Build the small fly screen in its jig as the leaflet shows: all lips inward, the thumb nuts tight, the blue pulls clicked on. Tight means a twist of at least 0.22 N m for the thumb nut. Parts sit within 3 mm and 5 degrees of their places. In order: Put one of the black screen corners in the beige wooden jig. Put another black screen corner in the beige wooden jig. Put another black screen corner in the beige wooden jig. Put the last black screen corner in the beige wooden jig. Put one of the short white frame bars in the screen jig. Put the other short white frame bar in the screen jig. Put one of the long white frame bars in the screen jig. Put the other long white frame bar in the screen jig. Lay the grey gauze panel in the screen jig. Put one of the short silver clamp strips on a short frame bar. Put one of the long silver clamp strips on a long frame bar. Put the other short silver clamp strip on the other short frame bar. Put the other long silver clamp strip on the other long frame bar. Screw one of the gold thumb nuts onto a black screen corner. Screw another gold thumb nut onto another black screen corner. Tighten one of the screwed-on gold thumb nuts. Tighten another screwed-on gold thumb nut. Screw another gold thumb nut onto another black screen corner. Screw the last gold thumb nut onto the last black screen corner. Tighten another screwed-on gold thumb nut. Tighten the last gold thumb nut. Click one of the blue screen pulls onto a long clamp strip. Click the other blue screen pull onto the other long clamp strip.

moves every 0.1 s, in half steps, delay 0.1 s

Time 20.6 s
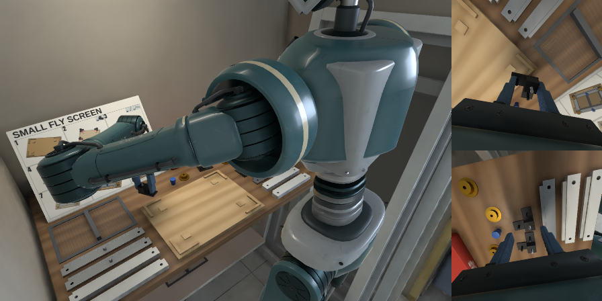C533 R526653475501600500566500425055e586566505 L434646420499600501416499554042e432574347

L516504481497574500500
L510502490499542498500
L505502497500516500500
L502500499500502500500
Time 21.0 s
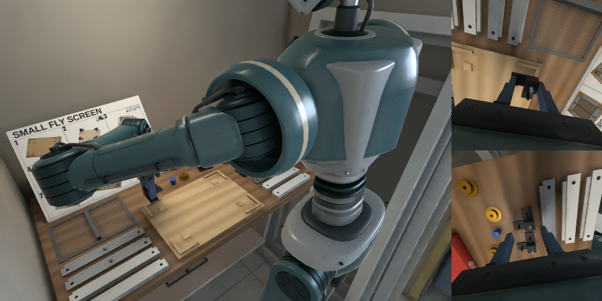C533 R526653475501600500566500425055e586566505 L436646417499600500439499579042e432573345

L500500500
R500504500 L498502501
R498522501 L500518500499500496500
R497542502501502502500 L500536500499500491500
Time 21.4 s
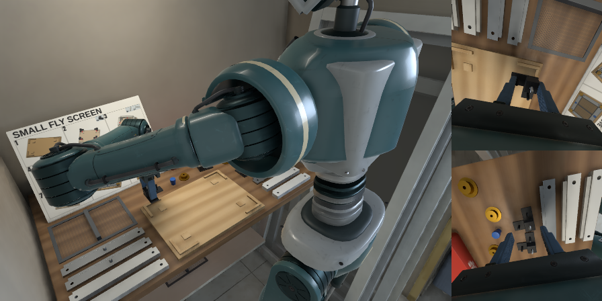C533 R526656475501600500566500425055e586566505 L436649417501600499439501579042e432574346

R496552501 L500550500499500488500
R497548500 L500550500499500488500
R500532500 L500542500499500491500
R500516500 L500528500500500493500
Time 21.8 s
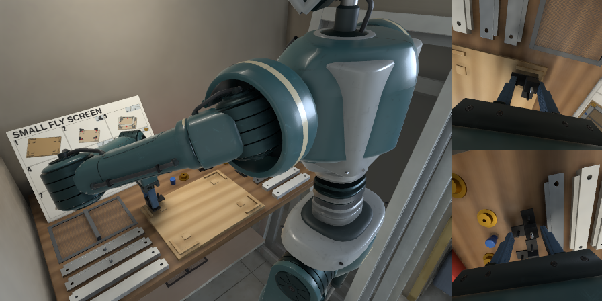C533 R526664475500600501565501424055e584572504 L436658417509600498439507579042e433579348

L496514501
R500502500500500500477 L493506500501498502500
L498508501501500512500
L502514499502500520500
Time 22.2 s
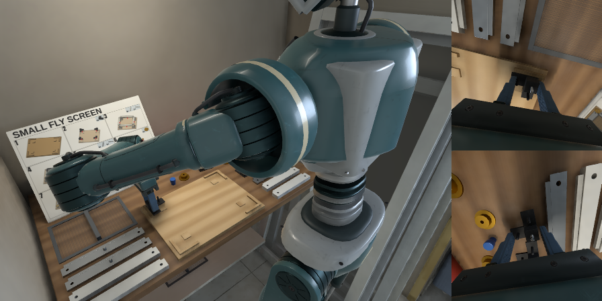C533 R526665475500600501565501424043e584572504 L435660418504600499439503579042e434580348

L502510499502500516500
hold
hold
hold
hold
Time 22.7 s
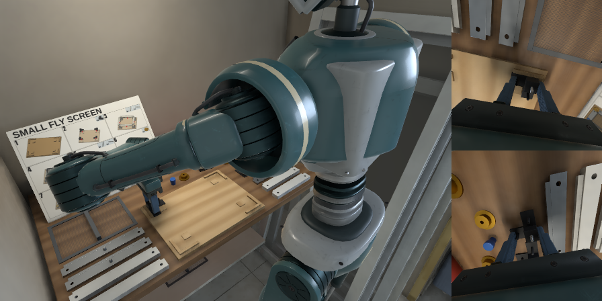C533 R526665475500600501565501424042e584572504 L436661418500600500439500579042e434580348

L502504499500500500514
L502504499500500500510
hold
hold
